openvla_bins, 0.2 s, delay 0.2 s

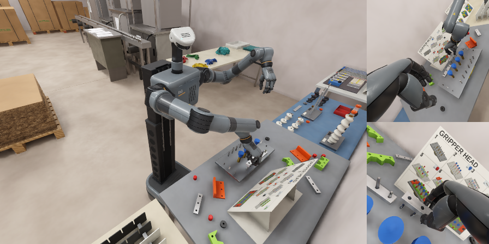R 397 223 990, 1 80 60, 67 44 -60, 18, tips 16 29 123, 25 64 124, 6 63 125, -14 42 57. L 511 -208 1094, -2 79 61, -20 -60 78, 32, tips 17 -22 123, 26 -71 124, 6 -71 125, -13 -40 66. Base. Camera 898, 2 -79 -61

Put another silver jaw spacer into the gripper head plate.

128 137 135 128 128 128 9 128 128 128 128 128 128 128 128 128 128 128 128 128 128 128 128 128 128 86 128 128 128 128 128 128 128 128 128 128 128 128 128 128 128
